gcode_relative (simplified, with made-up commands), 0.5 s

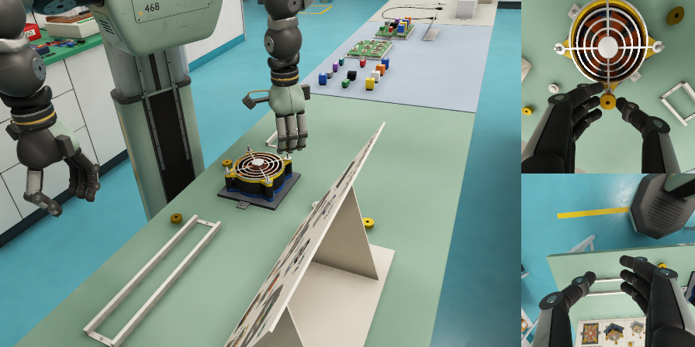R 366 -386 162, -1 0 -100, -41 91 0, 36, tips 0 -28 145, 23 25 146, 0 26 146, -23 26 147. L 408 87 101, 2 -1 -100, -90 44 -2, 21, tips 0 20 145, 23 -15 146, 0 -19 147, -23 -16 146. Base. Camera 1059 -462 573, -68 49 -54, 62 78 -8

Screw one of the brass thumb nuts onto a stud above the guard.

T2 G91 G1 X-0.7 Y0.9 Z-5.7 A-0.4 B-0.2 C0.5 S6.1
